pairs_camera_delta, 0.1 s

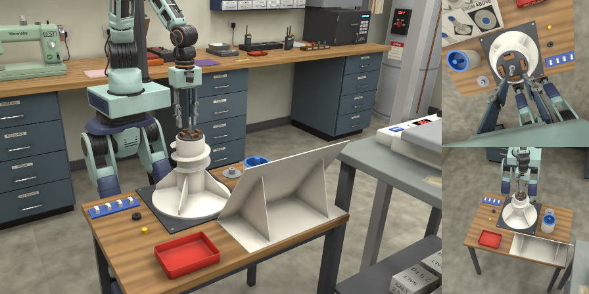R -120 -93 1315, -1 92 39, -85 19 -48, 40. Base. Camera 737, 1 -92 -40

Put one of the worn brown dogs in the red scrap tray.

position x=+1 y=+8 z=+3 | base forward=+0 left=+0 turn_left=+0.0
